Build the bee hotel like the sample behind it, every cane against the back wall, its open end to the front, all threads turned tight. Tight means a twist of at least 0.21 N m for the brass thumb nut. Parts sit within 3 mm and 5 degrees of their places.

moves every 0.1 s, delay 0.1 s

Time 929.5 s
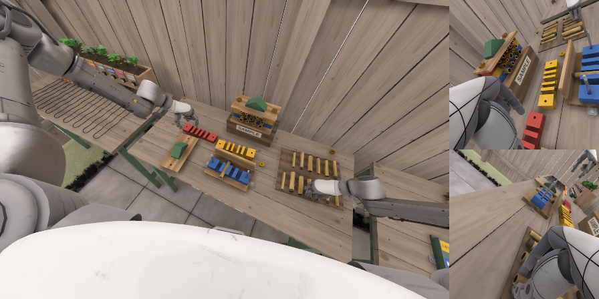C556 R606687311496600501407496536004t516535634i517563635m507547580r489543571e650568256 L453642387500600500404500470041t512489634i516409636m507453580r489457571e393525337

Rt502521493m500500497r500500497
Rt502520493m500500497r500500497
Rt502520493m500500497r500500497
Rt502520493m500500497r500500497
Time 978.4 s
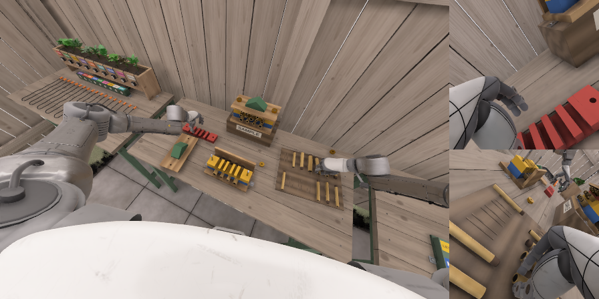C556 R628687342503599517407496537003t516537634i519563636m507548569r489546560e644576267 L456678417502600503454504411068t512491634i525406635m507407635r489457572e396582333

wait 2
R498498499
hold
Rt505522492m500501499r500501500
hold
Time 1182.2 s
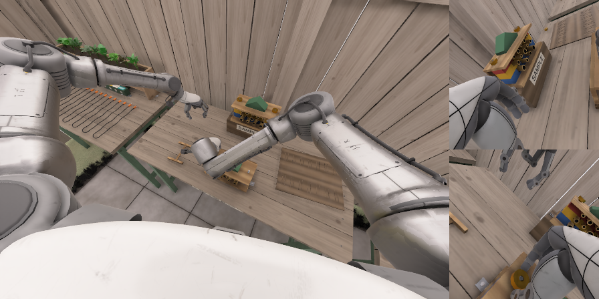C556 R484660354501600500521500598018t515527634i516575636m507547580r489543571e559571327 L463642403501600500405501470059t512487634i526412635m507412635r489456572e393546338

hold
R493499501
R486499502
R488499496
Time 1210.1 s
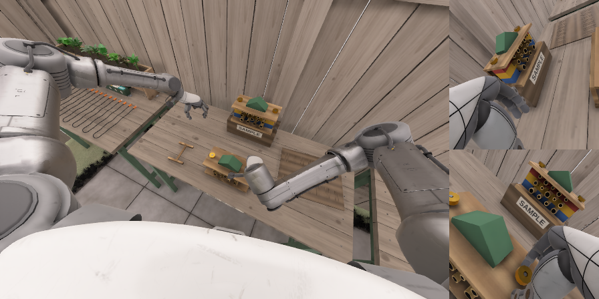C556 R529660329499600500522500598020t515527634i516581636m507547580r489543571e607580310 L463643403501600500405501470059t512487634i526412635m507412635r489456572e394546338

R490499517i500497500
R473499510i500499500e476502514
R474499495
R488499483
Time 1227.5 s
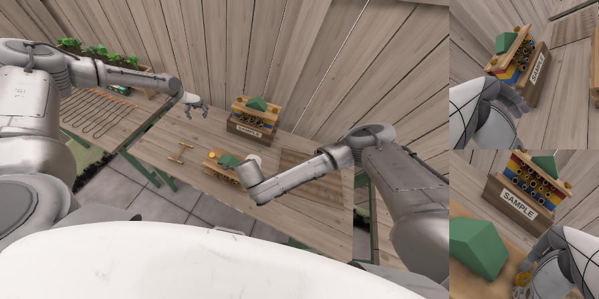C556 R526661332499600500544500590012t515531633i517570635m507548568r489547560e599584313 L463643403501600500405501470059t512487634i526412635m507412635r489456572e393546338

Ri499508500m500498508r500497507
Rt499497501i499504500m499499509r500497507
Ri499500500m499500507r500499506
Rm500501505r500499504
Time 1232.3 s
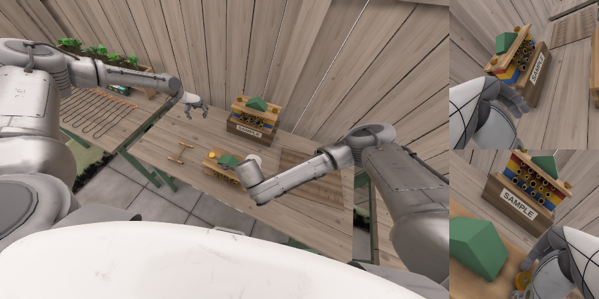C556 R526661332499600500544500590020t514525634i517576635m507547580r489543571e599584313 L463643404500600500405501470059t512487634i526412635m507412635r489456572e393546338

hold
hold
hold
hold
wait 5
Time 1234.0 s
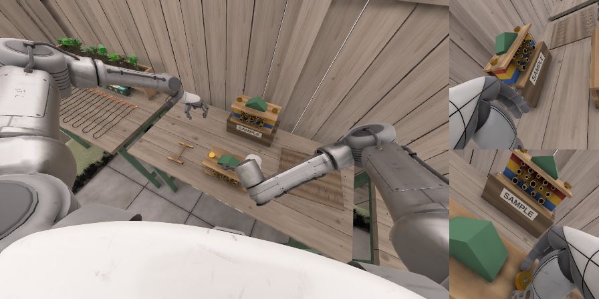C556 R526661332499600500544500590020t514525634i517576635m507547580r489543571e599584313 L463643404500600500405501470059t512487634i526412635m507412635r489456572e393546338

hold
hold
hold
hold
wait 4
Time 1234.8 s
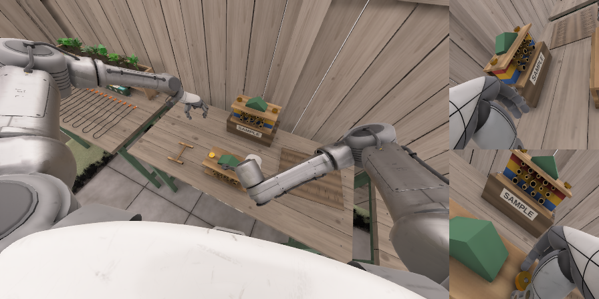C556 R526661332499600500544500590020t514525634i517576635m507547580r489543571e599584313 L463643404500600500405501470059t512487634i526412635m507412635r489456572e393546338

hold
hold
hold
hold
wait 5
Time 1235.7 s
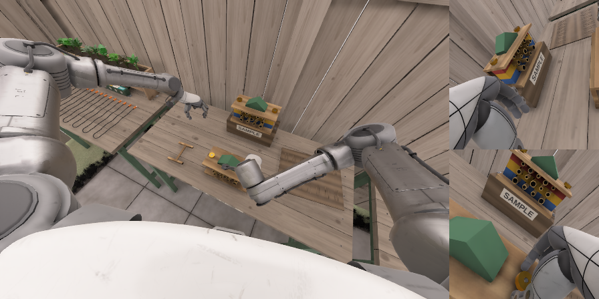C556 R526661332499600500544500590020t514525634i517576635m507547580r489543571e599584313 L463643404500600500405501470059t512487634i526412635m507412635r489456572e393546338

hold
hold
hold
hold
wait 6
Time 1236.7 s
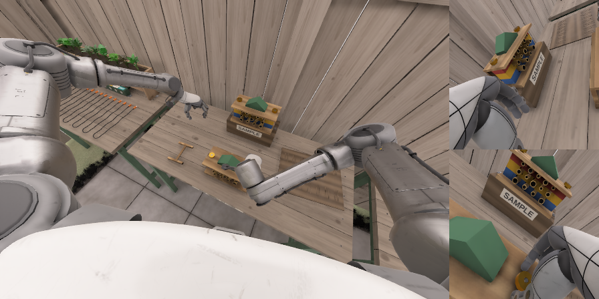C556 R526661332499600500544500590020t514525634i517576635m507547580r489543571e599584313 L463643404500600500405501470059t512487634i526412635m507412635r489456572e393546338

R503489498500501499500
R504478498500499499500
R493473503500491500500e501477509
R480475510500483500500t500501500e494473514
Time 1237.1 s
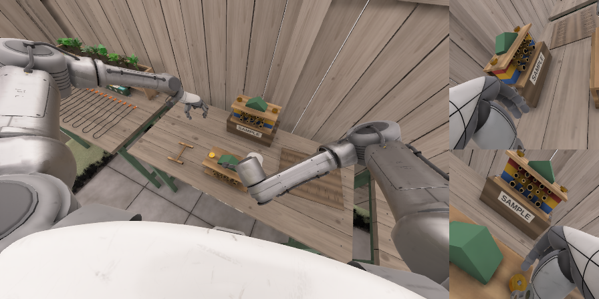C556 R527656332500600500542500591020t514525634i517576635m507547580r489543571e600582313 L463643403501600500405501470059t512487634i526412635m507412635r489456572e393546338

R470483514500477500500t500506499i500495499m500500499r500500499e488474515
R466491516500475500500t500502500i500499500m499500500r500500501e487479513
R465494517500473500500t500499500i500501500e486479512
R464495517500473501500r500500501e487480511
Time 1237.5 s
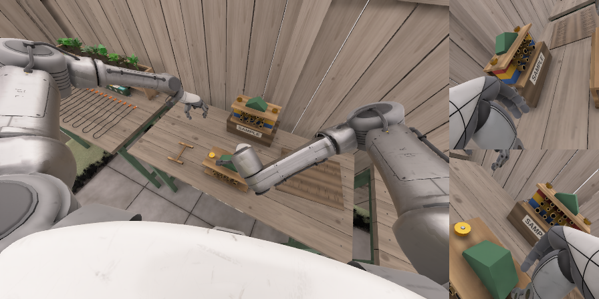C556 R514650339501600500511500599016t515529634i517574635m507547579r489543571e596572319 L463643404500600500405501470059t512487634i526412635m507412635r489456572e393546338

R464494517500472501500m500500501e487480510
R463495516500472501500i500504501e486483509
R463495518500472501500t500499500e484482509
R463496518500473501500e484484508
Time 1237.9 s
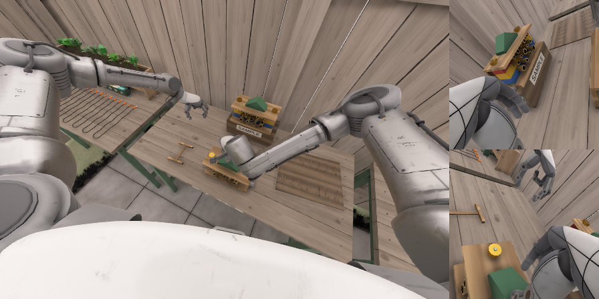C556 R499648346502600500472500596020t515526634i517576635m507547580r489543572e589564324 L463643403500600500405500470059t512487634i526412635m507412635r489456572e393546338

R464499517500473501500e482489507
R468503515500475502500e480494506
R479512510500484502500e485504503
R491519504500493501500
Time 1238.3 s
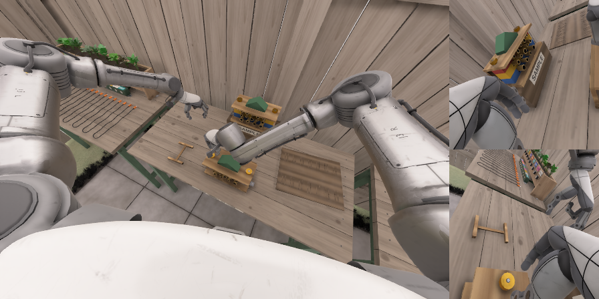C556 R485649353501600500439501579021t514525634i517577635m507547580r489543572e581558327 L463643403500600500405501470059t512487634i526412635m507412635r489456572e393546338

R498515500500498501500
hold
hold
hold
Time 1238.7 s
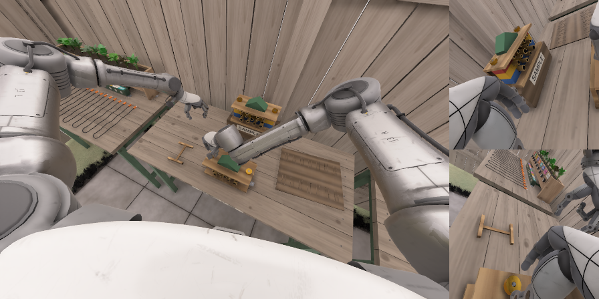C556 R483653354500600500437501577021t514525634i517577635m507547580r489543572e578562327 L463642403500600500405501470059t512487634i526412635m507412635r489456572e393546338

R501502499501497500500
R501505499501493500500
R502509498500490501500
R502512498500490501500
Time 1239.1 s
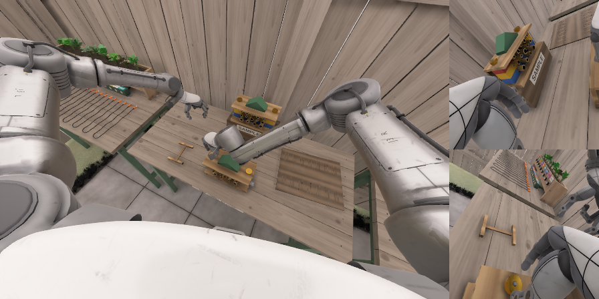C556 R484655354500600501432500573021t514525634i517577635m507547580r489543572e579562327 L463642403501600500405501470059t512487634i526412635m507412635r489456572e393546338

R502513499500494501500
R501513498500497500500
R501508498
hold
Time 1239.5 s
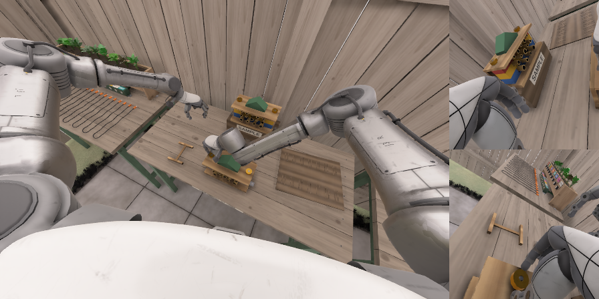C556 R484661354500600500426500567021t514525634i517577635m507547580r489543572e579566326 L463642403500600500405501470059t512487634i526412635m507412635r489456572e393546338

hold
R501499499t500501500i500499500
Rt501504500i500496500
hold
Rt501504500i500496500
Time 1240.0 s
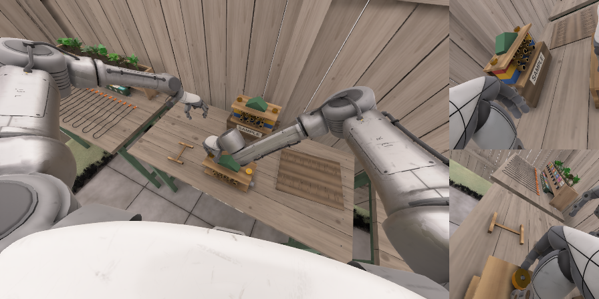C556 R484661354500600500426500567018t515527634i517576635m507547580r489543572e579567326 L463643403500600500405501470059t512487634i526412635m507412635r489456572e393546338

Rt501503500i500495500
Ri500495500
Rt500499500i500499500
Rt501515496i502484495m500500498r500500498
Rt503531488i505469487m500500496r500500497
Rt505542481i507459480r500500497
Rt505540481m500500497r500500497
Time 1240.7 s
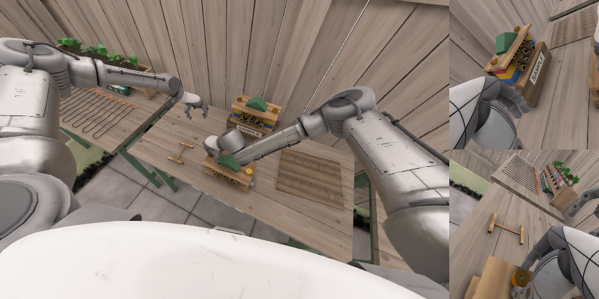C556 R484661354500600500426500567012t515531633i517571635m507547579r489543570e580567326 L463643403501600500405501470059t512487634i526412635m507412635r489456572e393546338

Rt505540481i506460480m500500497r500500497
Rt505540481m500500497r500500497
Rt505539482m500500497r500500497
Rt504539482m500500497r500500497
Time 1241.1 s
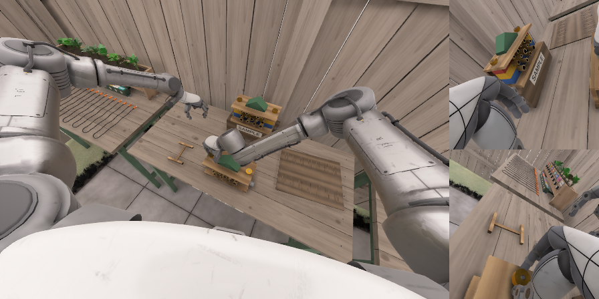C556 R484661354500600500426500567011t516532633i517571635m507547575r489544567e580567326 L463642403500600500405501470059t512487634i526412635m507412635r489456572e393546338

R500499499500501500500t505539481m500500497r500501497
R500499498500508500500t505540481m500500497r500501497e496504500
R500499498500516500500t505540481m500500497
R500499499500520501500t504539482m500501497r500501498
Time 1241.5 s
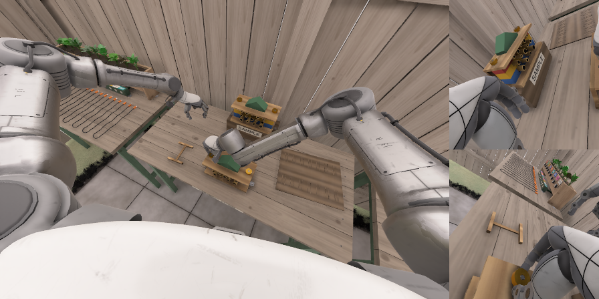C556 R484661354500600500429500571011t516532633i517571635m507547571r489544563e579567326 L463642403500600500405501470059t512487634i526412635m507412635r489456572e393546338

R501499499500520500500t504539482
R501499499500521500500t504539481r500501499e491512498
R501499499500520500500t505539481r500502499
R501499499501513500500t505539481
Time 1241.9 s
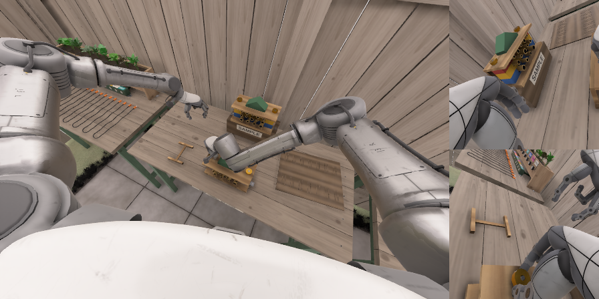C556 R484661354499600500452500588010t516533633i517570635m507548568r489545561e577573324 L463643403500600500405501470059t512487634i526412635m507412635r489456572e393546338

Rt505539481
Rt505539481
Rt505539481
Rt505539481
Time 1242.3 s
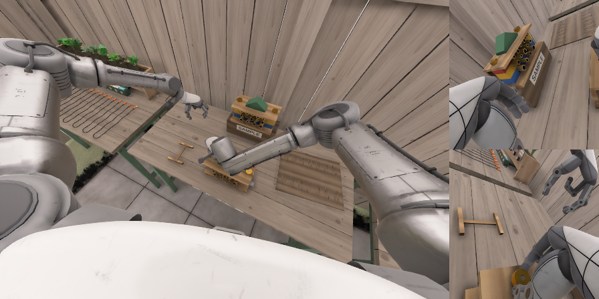C556 R484661354499600501463499593010t516533633i517570635m507548568r489547560e576576324 L463643403500600500405501470059t512487634i526412635m507412635r489456572e393546338

Rt505539481
R501499499500505500500t505539481
R501499499500513500500t505539481
R501499499500519500500t505539481e487509499
R501499499500521500500t504539481
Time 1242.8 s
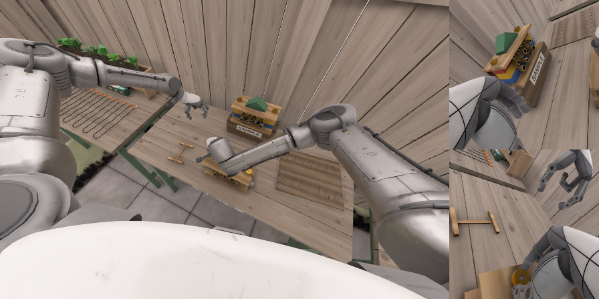C556 R484661354499600500473499596010t516533633i517570635m507548568r489547560e575577324 L463643403500600500405501470059t512487634i526412635m507412635r489456572e393546338

R500499499500516500500t504539481
R501499499500508500500t504539481
Rt504539481
Rt504539481
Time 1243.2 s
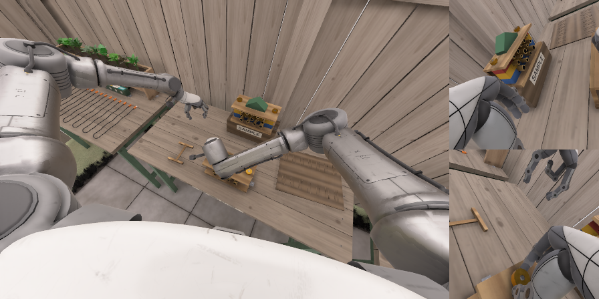C556 R484661354499600500491500600010t516533633i518570635m507548568r489547560e571581323 L463643403501600500405501470059t512487634i526412635m507412635r489456572e393546338

Rt504539481
Rt504539481
Rt504539481
R501499499500501500500t504539481
Rt504539481
Rt504539481
Rt505539481
Rt505539481
R501499499500502500500t505539481
R501499499500509500500t505539481
R501499499500517500500t505539481e487507499
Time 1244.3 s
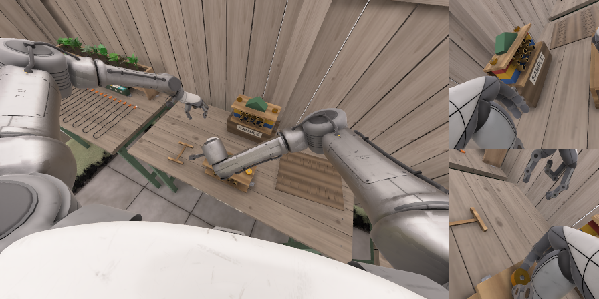C556 R484661354499600500493500600010t516533633i518570635m507548568r489547560e571581323 L463643403500600500405501470059t512487634i526412635m507412635r489456572e393546338

R501499500500521500500t505539481
R501499499500520499500t505539481
R501499499500513499500t505540481
Rt505540481
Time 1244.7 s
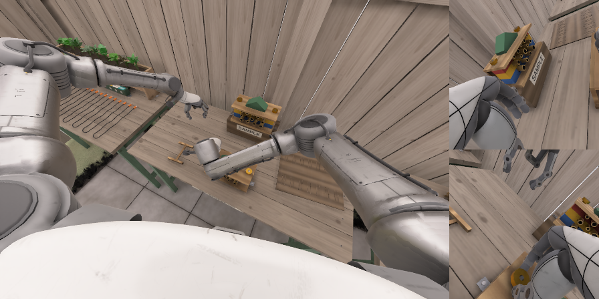C556 R484661354500600500519500598010t516532633i518569635m507548568r489547560e566584322 L463642403501600500405501470059t512487634i526412635m507412635r489456572e393546338

Rt505540481
Rt505540481
R501499499500502500500t505540481
R501499499500508500500t505540481
R501499499500514500500t505540481
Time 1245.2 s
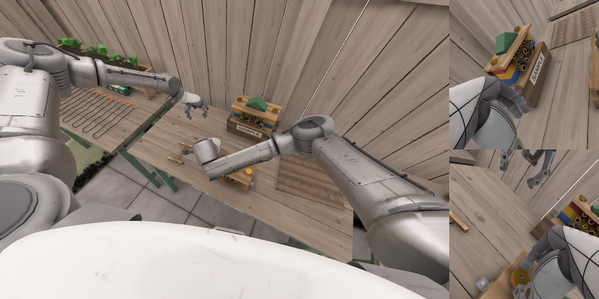C556 R484661354500600500521500598010t516532633i518569635m507548568r489547560e564585322 L463642403500600500405501470059t512487634i526412635m507412635r489456572e393546338

R501499499500517500500t505540481
R501499499501517500500t506540480i506463481
R501499499501512500500t506540480
Rt506540480e494500500
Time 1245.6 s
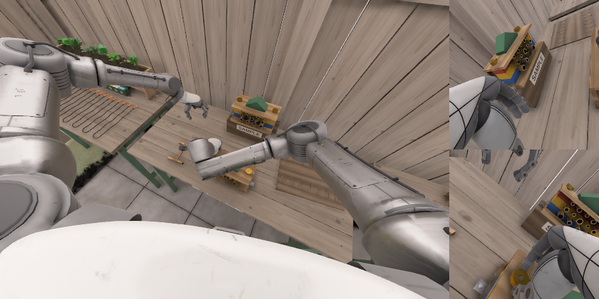C556 R484661354500600500541500591010t516532633i518569635m507548568r489547560e560589320 L463642403500600500405501470059t512487634i526412635m507412635r489456572e393546338

Rt506541480
Rt506541480
R501499499500502500500t506541480
R501499499500508500500t506541480
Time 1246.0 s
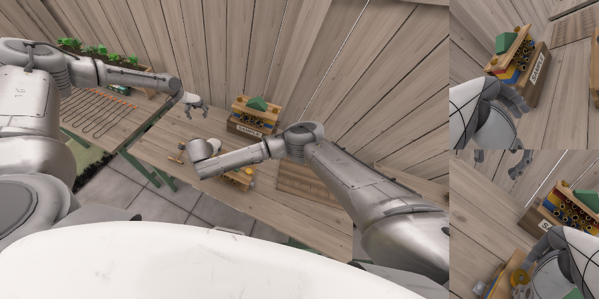C556 R484661354500600501544500590011t516532633i518569634m507548568r489547560e559589320 L463642403500600500405501470059t512487634i526412635m507412635r489456572e393546338

R501499499500515500500t506541480
R501499499500518500500t506541480
R501499499500517500500t506541480
R501499499500512500500t506541480
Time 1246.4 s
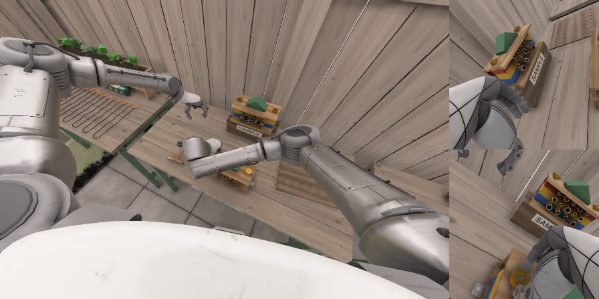C556 R484661354500600500557500582011t516532633i518569634m507548568r489547560e556592318 L463642403500600500405501470059t512487634i526412635m507412635r489456572e393546338

Rt506541481
Rt506541481i506463482
Rt506541481
Rt504532488i504471488
Rt501512497i501490497
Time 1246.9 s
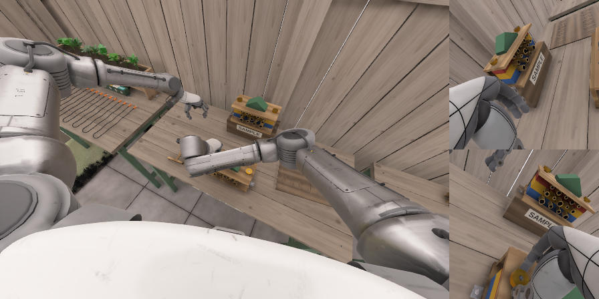C556 R484661354500600500565500576012t515531634i518569634m507548568r489547560e554594317 L463642403500600500405501470059t512487634i526412635m507412635r489456572e393546338

Rt500500499i500501500
Rt500500499
Ri500501500
R500499499t500501500i500501500
Rt500498500i500503500
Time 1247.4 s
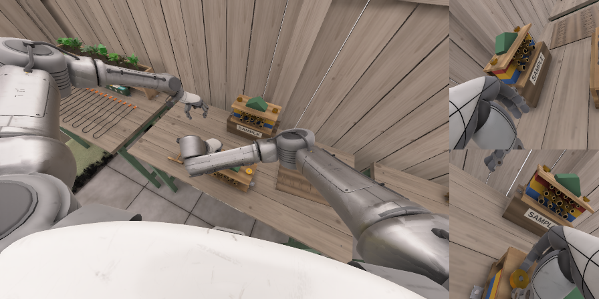C556 R484661354500600500566500576015t515529633i518571635m507548568r489547560e553594317 L463642403500600500405501470059t512487634i526412635m507412635r489456572e393546338

Rt499497500i500504500
Ri500503500
Rm500499502r500499502
Rt500499500i499500500m500499506r500497506
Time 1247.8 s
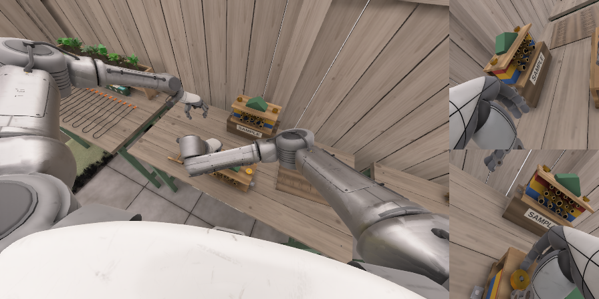C556 R484661354500600500566500575020t515526633i518575635m507548568r489547560e553594317 L463642403500600500405501470059t512487634i526412635m507412635r489456572e393546338

R501499498500499500500m500498508r500497507
R501499499500493500500t500500501i499500501m500499508r500498507e504493504
R501499499500485500500i499501501m500500506r500499505
R501499499500478500500m500500502
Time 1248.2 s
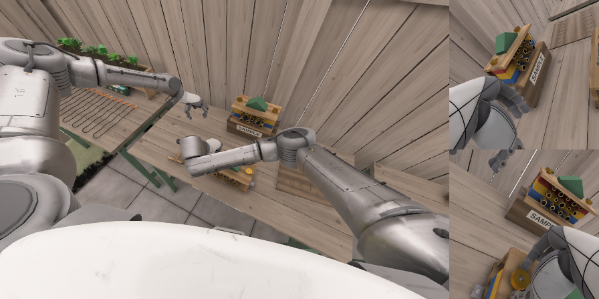C556 R484661354500600500560500580019t514525634i517575635m507546577r489544568e554593318 L463642403501600500405501470059t512487634i526412635m507412635r489456572e393546338

R501499499500472500500m500501502r500500502e521483509
R501499499500467500500
R501499499500463501500
R501499499500461501500e530477508
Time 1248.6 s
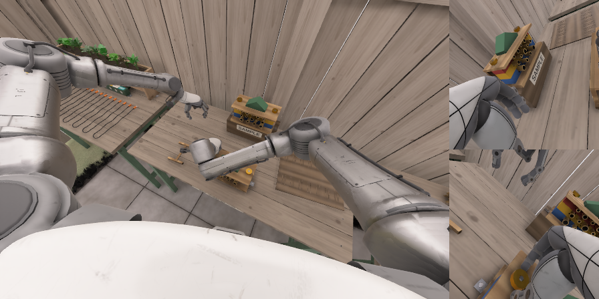C556 R484661354501600500523499597020t514526634i516576636m507547579r489544571e562586321 L463643403500600500405501470059t512487634i526412635m507412635r489456572e393546338

R501499499500460501500
R501499499500460501500e527476505
R501499499499461501500
R501499499499464501500
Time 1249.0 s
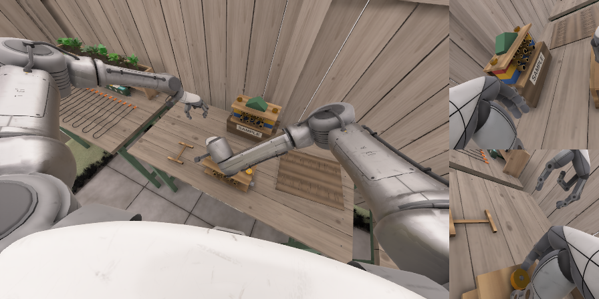C556 R484661354500600501467499594020t514526634i516576636m507547579r489544571e574577324 L463642403500600500405501470059t512487634i526412635m507412635r489456572e393546338

R501499499500468501500m500500501e511479504
R501499499500474501500
R500499499500480501500t500503500i500496500r500500501
R500499499499489501500t501506500i500493500
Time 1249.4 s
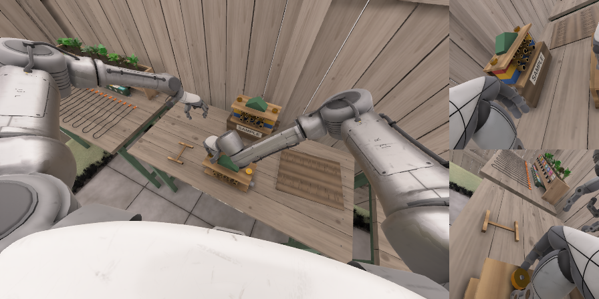C556 R484661354500600501431499572020t514526634i516576636m507547580r489544571e579568325 L463642403500600500405501470059t512487634i526412635m507412635r489456572e393546338

R501499499
Rt501505500
R501500499500500500500t500508498i501489497r500500499
Rt502524492i504473490m500500497r500500497
Rt505538483i508460481
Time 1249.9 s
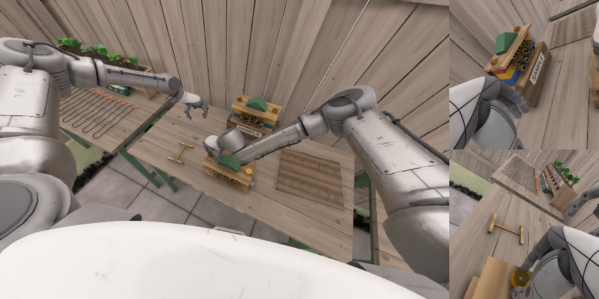C556 R484661354499600500426499567013t515530635i516571636m507547580r489544571e580566326 L463642403500600500405501470059t512487634i526412635m507412635r489456572e393546338

Rt505542479i509457477m500500496r500500497
Rt505543479i509457477m500500497r500500497
R501499498t505542480m500500497r500500497
Rt505542480m500500497r500500497
Rt505541480m500500497r500500497
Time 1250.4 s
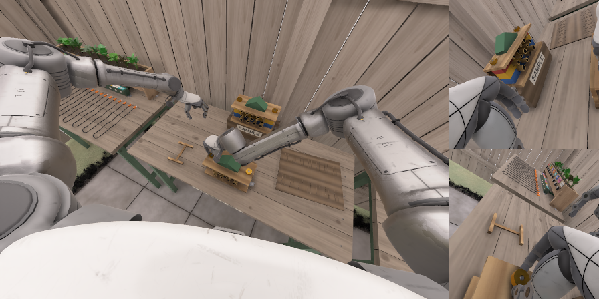C556 R484661354499600500426499567010t516532634i517570635m507547575r489544566e579566326 L463642403500600500405501470059t512487634i526412635m507412635r489456572e393546338

Rt505541480m500500497r500501497
Rt505542480m500500497r500501497
Rt505541480m500500497
Rt505541480m500500497r500501498
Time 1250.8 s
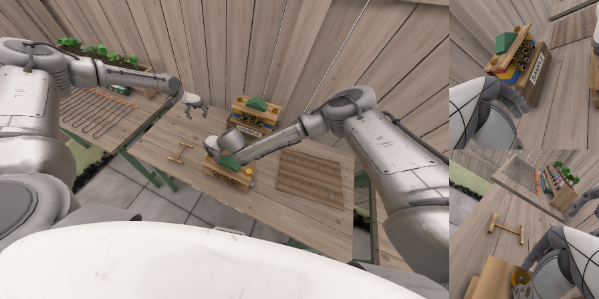C556 R484661354499600500426499567010t516532634i517570635m507547571r489545562e579566326 L463642403500600500405501470059t512487634i526412635m507412635r489456572e393546338

Rt505541480m500501498
Rt505541480m500501498r500501499
Rt505541480r499501499
Rt505541480
Rt505541480
R501499498500505500500t505541480
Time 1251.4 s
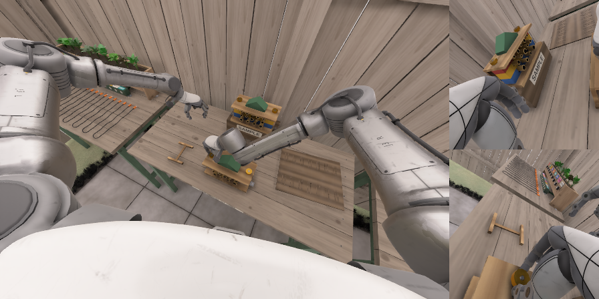C556 R484661354499600500426499567011t516532634i517570635m507548568r489546560e579566326 L463642403500600500405501470059t512487634i526412635m507412635r489456572e393546338

R501499498500513500500t505541480
R501499498500519500500t505541480
R500499497500521500500t505541480
R498499496500522500500t505541480i509458478e490514498
